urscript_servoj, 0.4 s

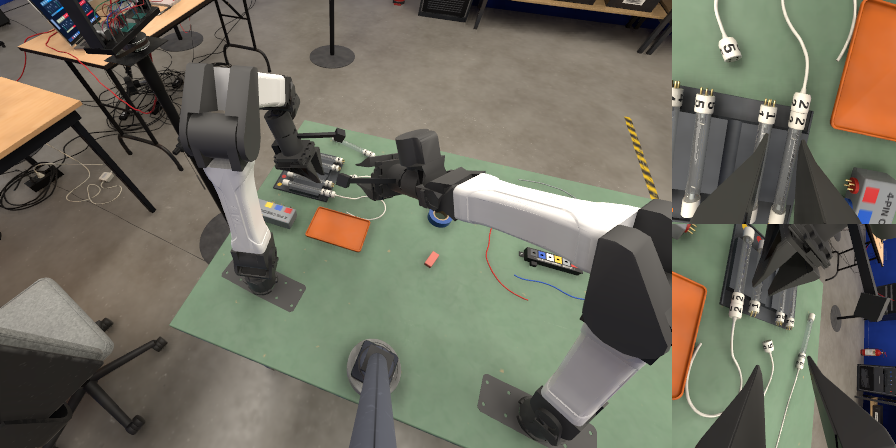R joints 57 21 100 5 94 103, 343 186 946, 51 64 -58, 49 34 81, 42. L joints -19 11 110 62 74 79, 363 309 865, 4 -28 -96, -99 -14 0, 29. Camera -97 31 1433, 50 25 -83, 44 -90 0
servoj([0.9905, 0.3598, 1.7384, 0.0897, 1.6469, 1.7933]) # right
rq_move(113) # right
servoj([-0.3261, 0.1905, 1.9193, 1.0892, 1.2923, 1.3807]) # left
rq_move(157) # left

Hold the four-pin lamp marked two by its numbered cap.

servoj([-0.2859, 0.1326, 2.0058, 1.0519, 1.2909, 1.4172]) # left
rq_move(158) # left
